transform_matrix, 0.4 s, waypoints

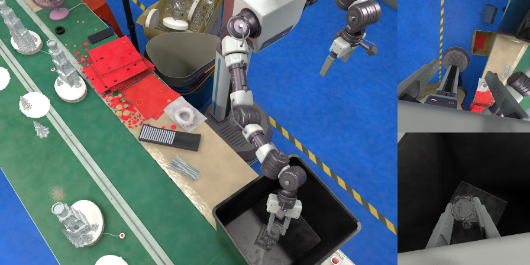R 741 -535 252, 39 -47 -79, -77 -64 0, 40. L 443 -52 546, 0 0 -100, 0 -100 0, 104. Camera 772 -922 1436, -39 30 -87, 60 80 1
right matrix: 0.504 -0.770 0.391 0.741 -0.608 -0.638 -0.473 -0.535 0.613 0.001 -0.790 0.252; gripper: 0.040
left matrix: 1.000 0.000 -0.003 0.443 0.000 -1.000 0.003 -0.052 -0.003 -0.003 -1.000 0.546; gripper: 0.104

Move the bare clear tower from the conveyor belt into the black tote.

right matrix: 0.506 -0.770 0.389 0.740 -0.608 -0.638 -0.472 -0.535 0.612 0.002 -0.791 0.235; gripper: 0.034
left matrix: 1.000 0.000 -0.002 0.443 0.000 -1.000 0.001 -0.052 -0.002 -0.001 -1.000 0.546
